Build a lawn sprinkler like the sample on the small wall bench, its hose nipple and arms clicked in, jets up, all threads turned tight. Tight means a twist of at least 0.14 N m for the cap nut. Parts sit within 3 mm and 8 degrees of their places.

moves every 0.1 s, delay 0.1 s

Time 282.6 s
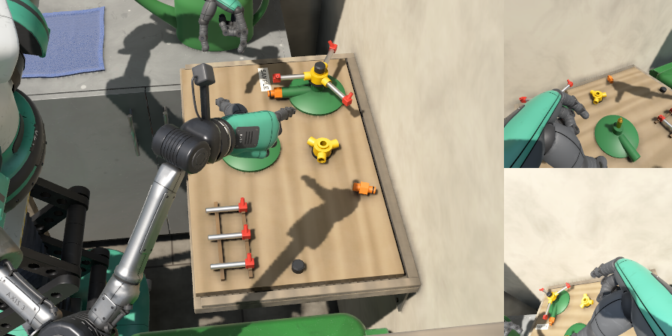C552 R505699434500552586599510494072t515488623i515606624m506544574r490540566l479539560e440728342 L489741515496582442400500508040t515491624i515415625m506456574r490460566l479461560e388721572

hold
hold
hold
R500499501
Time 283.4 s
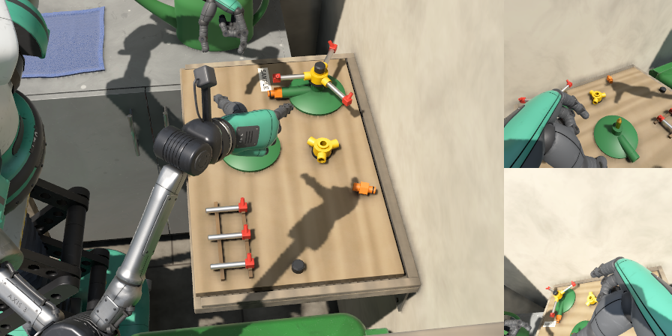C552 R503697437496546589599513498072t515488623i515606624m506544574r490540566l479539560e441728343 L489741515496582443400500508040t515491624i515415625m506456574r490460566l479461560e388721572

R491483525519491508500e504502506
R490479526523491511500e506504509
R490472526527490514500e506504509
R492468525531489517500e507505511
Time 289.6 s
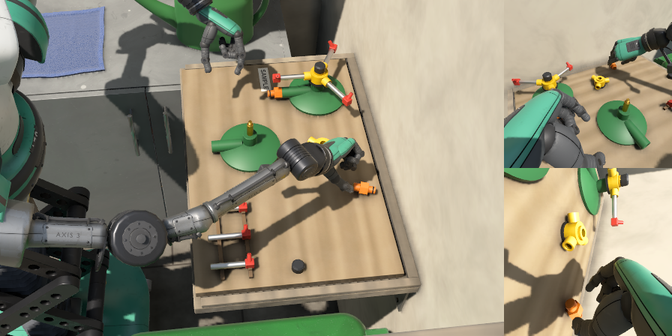C552 R557779459561579488520499598026t515518624i515575625m506543575r490540567l479539560e454739396 L488759518494581442400499508033t515486624i515420626m506456575r490460566l478461560e385720572

R505515499t500505500
R505514499500500501500t500505500i500494500
R504511499t500505500i500494500
R502507499t500504500i500494500
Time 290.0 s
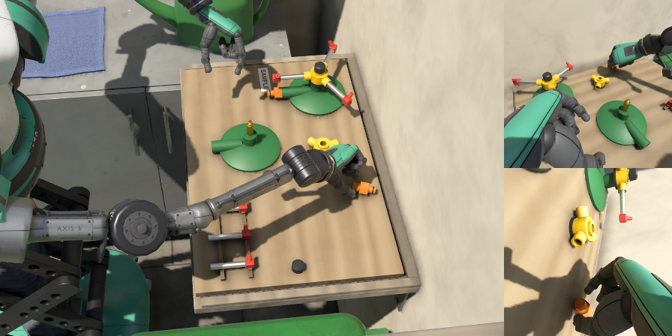C552 R559785459560579488520499598018t515523625i515570626m506543575r490540567l479539560e454738402 L488759518494581442400499508033t515486624i515420626m506456575r490460566l478461560e385720572

R501503499t500505500i500494500
Rt500505500i501494500
Rt500505500i501494500
Rt500505500i501494500
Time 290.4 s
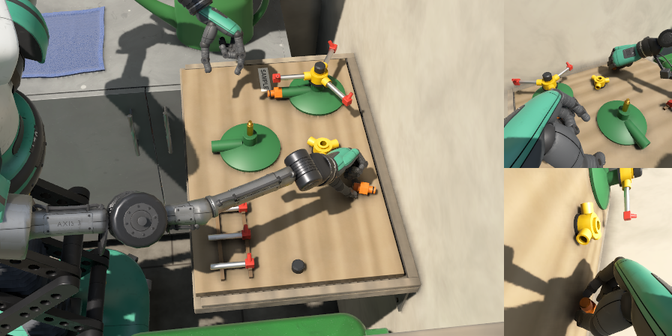C552 R559787459560579488520499598010t515528625i515563626m506543575r490540567l479539560e454737404 L488759518494581442400499508033t515486624i515420626m506456575r490460566l478461560e385720572

R500500500t500502499i500497499r500500499
Rt501508498i501492497m500500498r500500498l500500499
Rt501514495i502486494m500500497r500500497l500500497
Rt502518494i503483493m500500497r500500497
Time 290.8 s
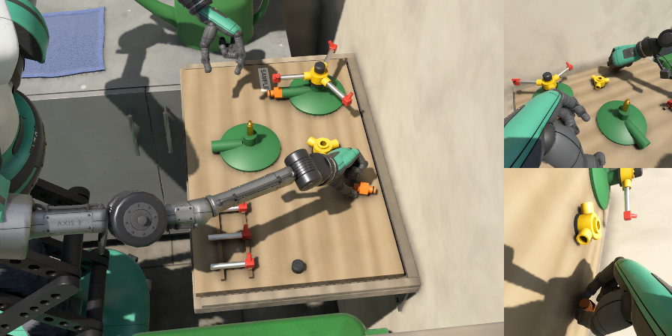C552 R559787459560579488520499598006t515531625i516559626m506544574r490540566l479539560e454737404 L488759518494581442400499508033t515486624i515420626m506456575r490460566l478461560e385720572

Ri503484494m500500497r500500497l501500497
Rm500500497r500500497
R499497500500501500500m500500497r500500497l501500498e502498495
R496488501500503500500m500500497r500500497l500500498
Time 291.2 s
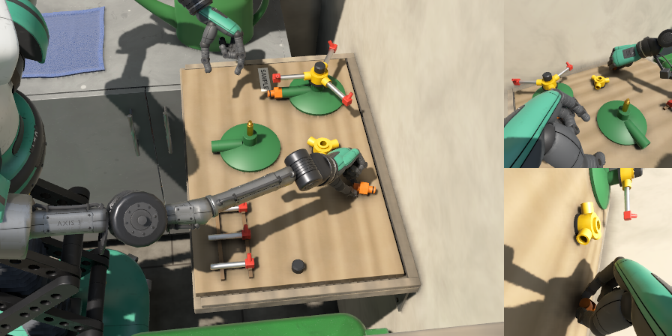C552 R559787459560579488520499598004t515532624i516558625m506544570r490540562l479539556e454737404 L488759518494581442400499508033t515486624i515420626m506456575r490460566l478461560e385720572

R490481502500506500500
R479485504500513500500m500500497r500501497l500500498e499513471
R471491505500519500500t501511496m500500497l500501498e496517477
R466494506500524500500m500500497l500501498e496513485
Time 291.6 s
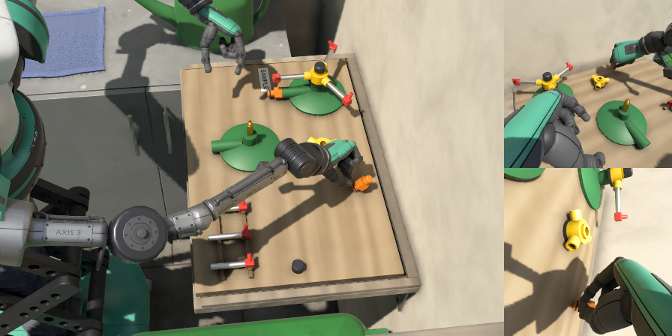C552 R555782459558579482530500595000t516540622i518550623m506544567r491540559l479540554e454739395 L488759518494581442400499508033t515486624i515420626m506456575r490460566l478461560e385720572

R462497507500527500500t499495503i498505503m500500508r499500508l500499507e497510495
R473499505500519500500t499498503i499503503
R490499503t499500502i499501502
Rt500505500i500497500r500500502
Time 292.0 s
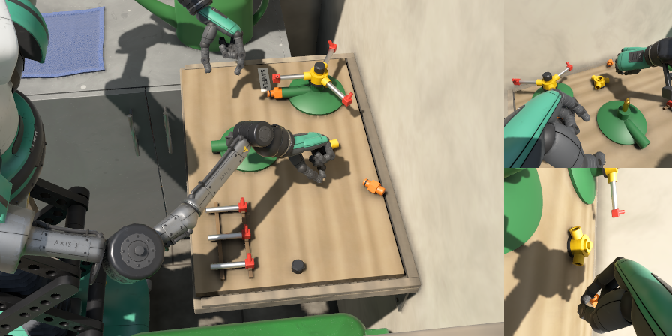C552 R541780461549579464559499580000t515537624i516554625m506543572r490540564l479539558e453744391 L488759518494581442400499508033t515486624i515420626m506456575r490460566l478461560e385720572

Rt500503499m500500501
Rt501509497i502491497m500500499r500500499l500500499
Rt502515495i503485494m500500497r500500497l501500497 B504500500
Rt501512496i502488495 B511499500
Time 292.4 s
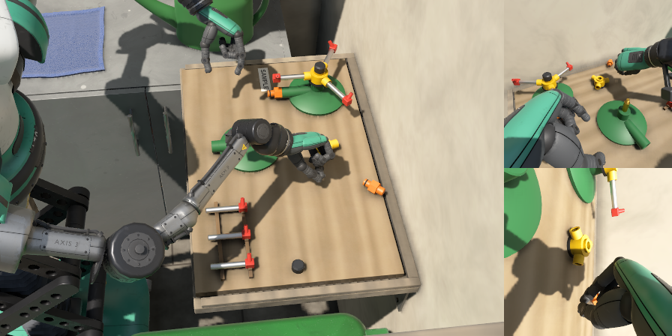C552 R540780461549580464560500580000t515540624i516552626m506544574r490540566l479539560e453744391 L488759518494581442400499508033t515486624i515420626m506456575r490460566l478461560e385720572

Rt500504499i500496499m500500497r500500497l501501497 B519499500
Rt500502499i499497499m500500497r500500497l501500497 B522499500
Rm500500497l500500498 B520499500
R500500500t501503499i501496499r500501498l500501499 B511499500
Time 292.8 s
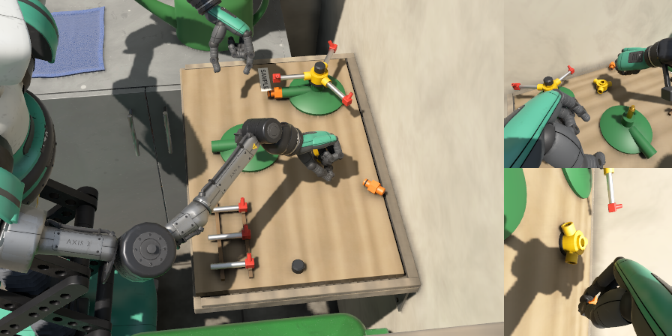C552 R545780461549579464560500580000t515541624i517552626m506544570r490540562l479539556e459744391 L493759518495581442400499508033t515486624i515420626m506456575r490460566l478461560e392720572

Rt501505499r500501499
Rm500500501r500501501l500500501
Rt500506498r500500501
hold
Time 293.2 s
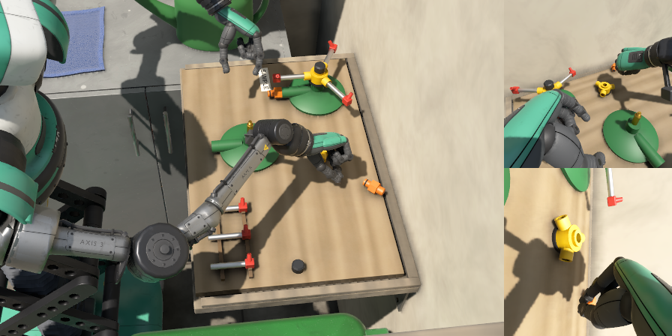C552 R550780461549580464560500580000t515540625i517551626m506544568r490541560l479540555e462744391 L497759517494581442400499508033t515486624i515420626m506456575r490460566l478461560e395720572

Rl500500499
Rm500500499r500500499
Rt501504499
hold
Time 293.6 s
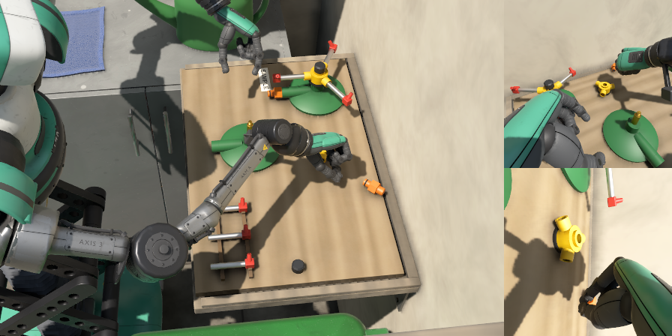C552 R550781461548580464560500580000t514540624i517551626m506544569r490541561l478540555e462744391 L498760518494581442400499508033t515486624i515420626m506456575r490460566l478461560e395720572

hold
R503493501 L504495493498505500500i500499500
R509487501501500501500t500500499i500501500m500500501r500500501l501500501 L510493485496511501500
R519487503503499501500t500489500i499513501m500500503r500500502l501500502 L516498475494519501500
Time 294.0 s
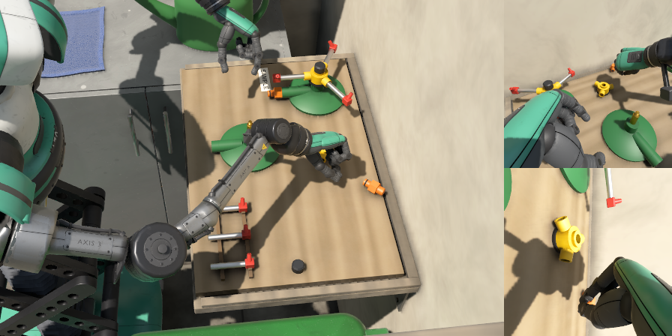C552 R550779461549579464560500580000t515540624i517551626m506544568r490541560l478540555e462744391 L498759516493581441401499511033t515486624i515420626m506456575r490460566l478461560e396722572

R526491505504499502500t500479500i498527502m500500505r500498503l500500503 L521505468492526502500
R527498504504499502500t500479500i498524500m500500505r500498503l500500503 L521511466492528503500
R524505502503499501500m500500502r500500502e501485522 L518513469493525503500
R515510499502499500500i499503498m500500502r500500502l500500502e502489514 L511515477495517502500
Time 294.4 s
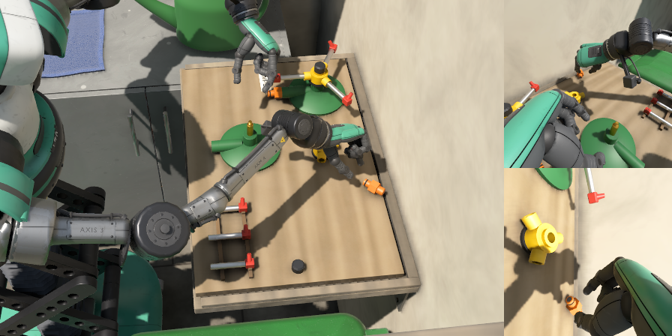C552 R560776463547583468559498581021t515522624i516573627m506544573r490539563l479540558e464738399 L505760504469573439410499544033t515486624i515420626m506456575r490460566l478461560e418740562

R507510498t500499500i500500499m500500501r500501501e501493507 L505516487498509501500
R502507498r500501501e500498502 L501511495499504501500
Rr500501501 L500504499500501500500
hold
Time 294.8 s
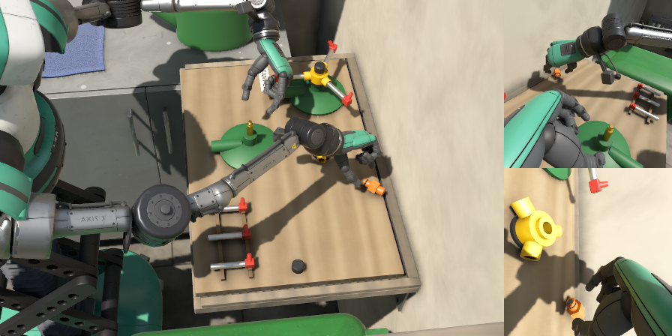C552 R564780463547583470559496581028t515517624i515576626m506544574r490540565l478540559e464734404 L508766498457569442420499559033t515486624i515420626m506456575r490460566l478461560e428745553

Ri500499500
Rt501503500i500497500
R500504499t501505500i500495500
R501510499500501500500i499495500
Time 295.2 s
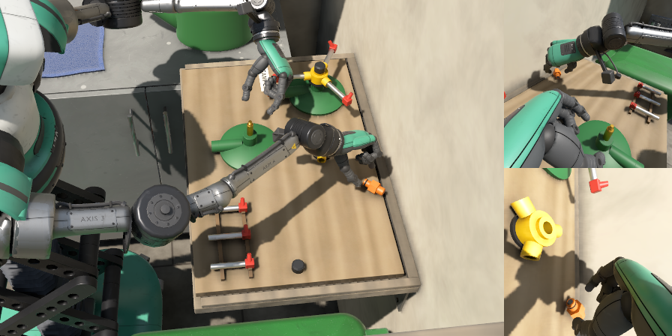C552 R564780463547583470559496581025t515519624i515574626m506544574r490540566l478540560e464734404 L508766498457570443419499559033t515486624i515420626m506456575r490460566l478461560e428745553

R502513499t500504500i500494500e500497507
R503513499t500503500i500494500e500495508
R504510497t500503500i500494500e499497507
R502508498t500503500i500494500e499500506
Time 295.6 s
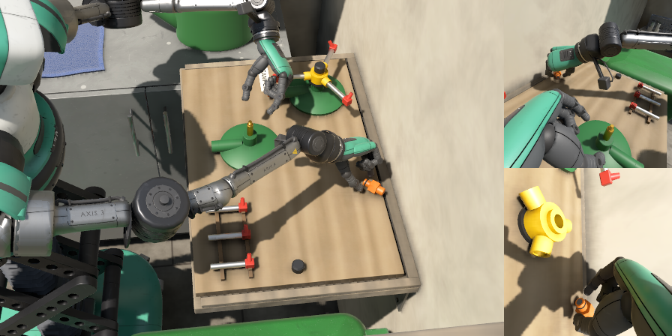C552 R566786462546583469559497580017t515523624i515567626m507544574r490540566l478540560e463734406 L508766498457570443419499559033t515486624i515420626m506456575r490460566l478461560e428745554

Rt499504500i500494500e500500503
Rt500504500i501494500
Rt500504500i501494500
Rt500504500i501494500
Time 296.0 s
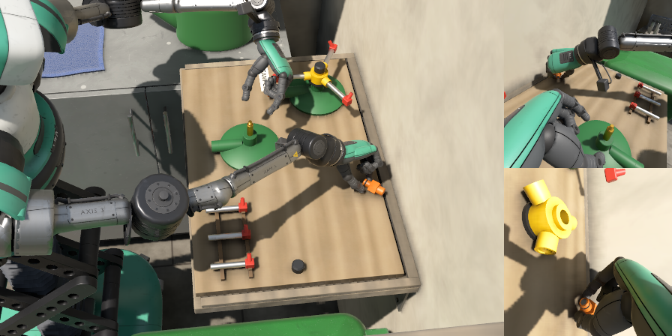C552 R566787462546583470559496581010t515527624i515561626m507544574r490540566l478540560e463734408 L508766498457570443419499559033t515486624i515420626m506456575r490460566l478461560e428745554

Rt500504500i501494500
Rt500501500i500496499
Rt501507498i501492497m500500499r500500499l501500499
Rt501514496i502486494m500500497r500500497l501500497
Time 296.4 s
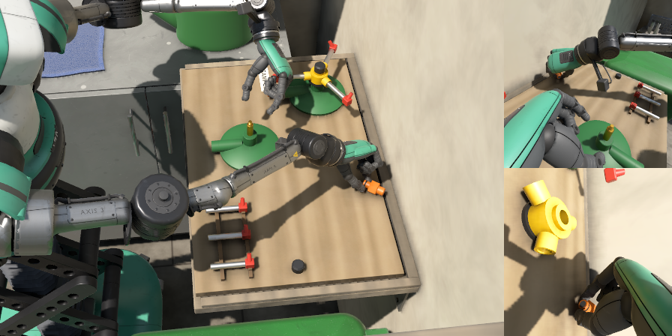C552 R566787462546583470559496580006t515529625i516556626m506544574r490540566l478540560e463734408 L508766498457570443419499559033t515486624i515420626m506456575r490460566l478461560e428745554

Rt502518494i503483493
Ri503484493m500500497r500500497l500500497
Rt501518494i503483493m500500497r500500497l500500498
Rt501512497i502488496m500500497l500500498
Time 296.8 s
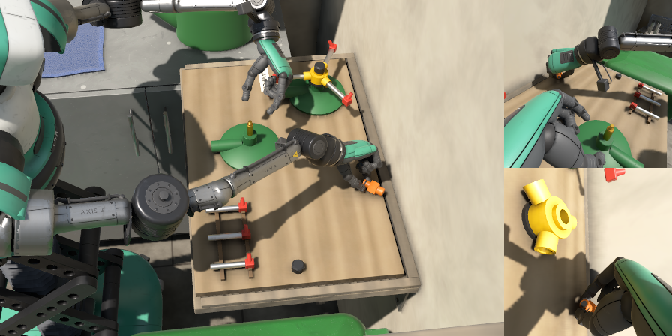C552 R566787462546583470559496580003t515531624i516555625m507544571r490540562l479540556e463734407 L508766498457570443419499559033t515486624i515420626m506456575r490460566l478461560e428745554

Rt500507499i501492498m500500497r500500497l501501498
Rm500500497l500501498
Rm500500497r500501497l500501498
Rt501508498m500500497l500501498
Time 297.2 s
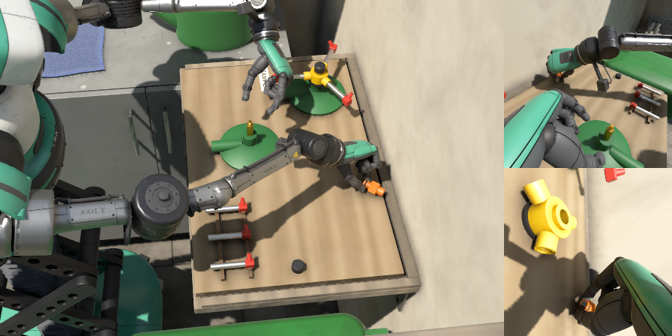C552 R566787462546583470559496580005t515530625i516555626m507544567r491540559l479541553e463734407 L508766498457570443419499559033t515486624i515420626m506456575r490460566l478461560e428745554

R500499501
Rm500501498r499501499
hold
hold
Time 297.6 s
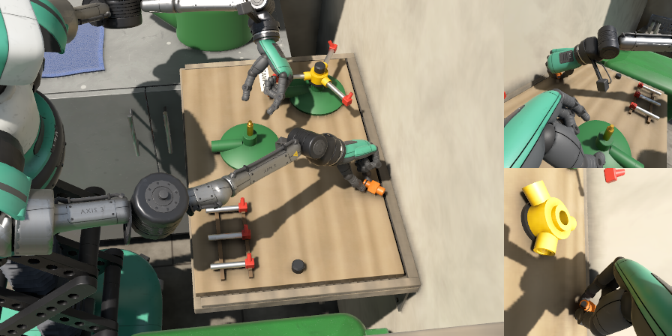C552 R566787462546583470559496580005t515530625i516555626m507545564r490542557l479541552e463733408 L508766498457570443419499559033t515486624i515420626m506456575r490460566l478461560e428745554

R499486500 L502505498i500501500
R497471500500499500500e508486482 L504512495
R493457500500496500500 L503518493
R487449501500493501500t501509497r500501499 L501521492
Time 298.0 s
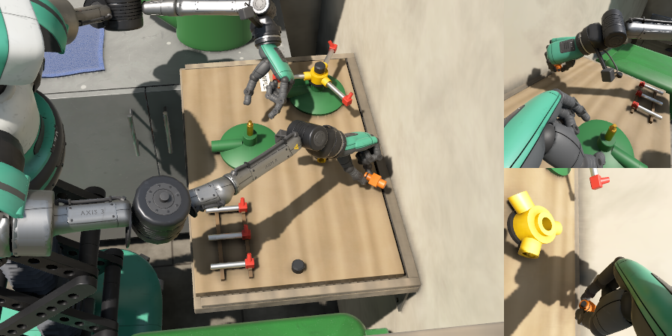C552 R565779462547583470558496581005t515530625i516555626m507545564r490542557l479541552e465731404 L509770496457570443420499559033t515486624i515420626m506456575r490460566l478461560e429746552

R480443504500491501500t501511497i502489496l500500499 L499521492
R474444505500491501500t501513496i502487495m500500499 L498519494
R464453508500491501500t501514496i502486494e502482471 L498516496
R454465510500491501500t502516495i503485493e500490471 L498511496
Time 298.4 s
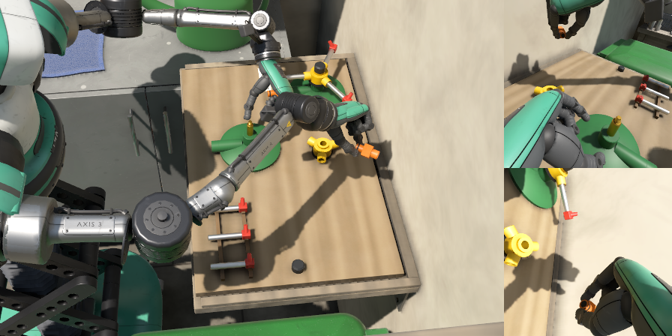C552 R556756464550583476547496588004t515531624i516555626m507545563r490543556l478542551e467723391 L509778494457570443420499559033t515486624i515420626m506456575r490460566l478461560e429749550

R445481512499491501500t502518495i503483493e498501473 L498506497
R441492513500491501500e497505476 L499502499
R439498513500491501500
R438499513500491501500t502516495
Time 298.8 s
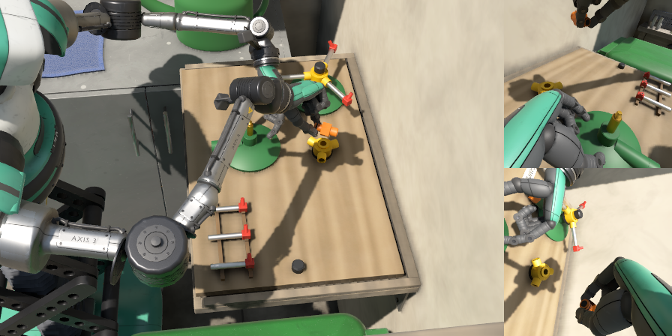C552 R532748469553583483535497594004t515532624i516555626m507545563r490543556l478541551e467722379 L508781493457570443419499559033t515486624i515420626m506456575r490460566l478461560e428751550

R438500514499491501500
R439500514499491501500
R439500514500491501500e500500498
R439500514500491501500e500499500
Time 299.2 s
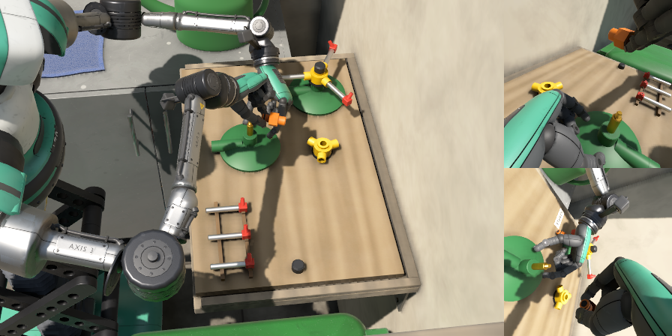C552 R509748474555583489523497597004t515532624i516555626m507545563r490543556l478541551e466724374 L508781493457570443419499559033t515486624i515420626m506456575r490460566l478461560e428751550

R439502513500491501500e501501505
R440506513500491501500e501504508
R446520512499491501500e501511508
R453533511499491500500e499517508
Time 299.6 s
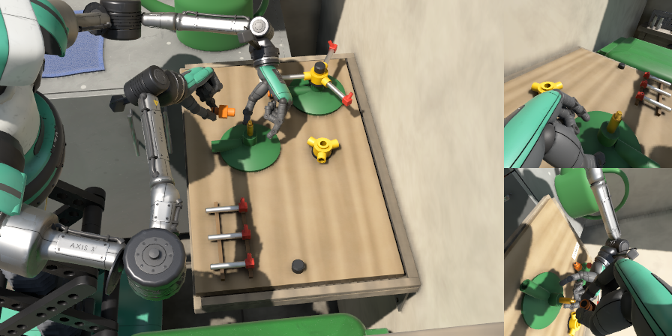C552 R480750480556583497509497600004t515532624i516555626m507545563r490543556l478541551e466724375 L508781493457570443419499559033t515486624i515420626m506456575r490460566l478461560e428751550

R464547508500491500500t501511497i502488496r500501499e496524502
R475553505500491501500t501507498i502492497
R485552503500491501500
R492546502500493500500i501491497r500500501
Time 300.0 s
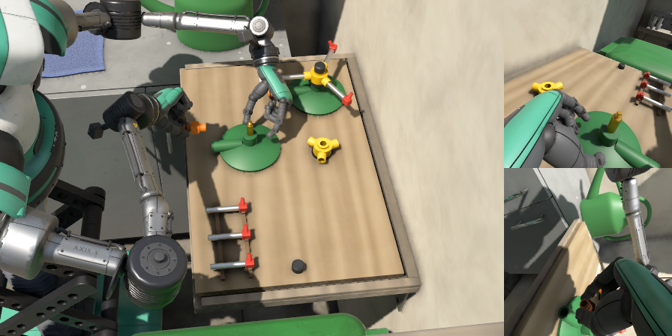C552 R466771484555583504495498600004t515531624i517556626m507545563r490543556l478542551e465733376 L508781493457570443419499559033t515486624i515420626m506456575r490460566l478461560e428751550

R500536501500496500500t501509498i501490497
R505525501500498500500t501508498i501492497
R505513501m500500501
hold
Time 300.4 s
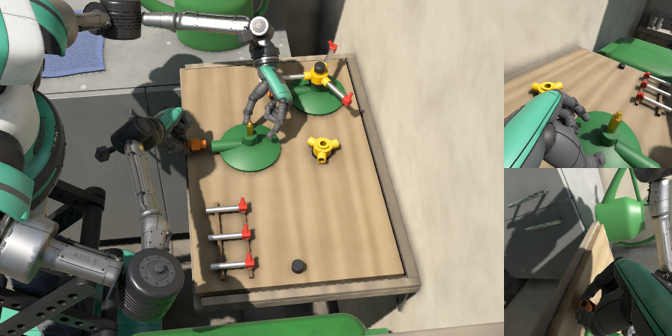C552 R467785484555583507490499599005t515531624i517555626m507545563r490543557l478542551e462741375 L508781493457570443419499559033t515486624i515420626m506456575r490460566l478461560e428751550

Rl500500501
hold
Rt501509497i501490497 L499500500
R502502500500503495500t501512497i501487496 L495501499499500500500
R504504500500506491500t501513496i502487495m500500499r500500499l501500499 L491502499
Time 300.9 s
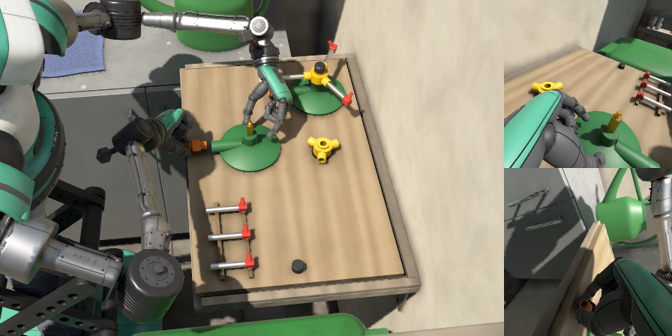C552 R467785485555583507490498599004t515531624i516556626m507545564r490543557l478542552e461742375 L508781493457570443419499559033t515486624i515420626m506456575r490460566l478461560e428751550

R504503500500505494500t502514496i503485494 L491503499
R504501500t501513496i502487495 L492502499
R506499500 L494501499
R507499501 L496501499
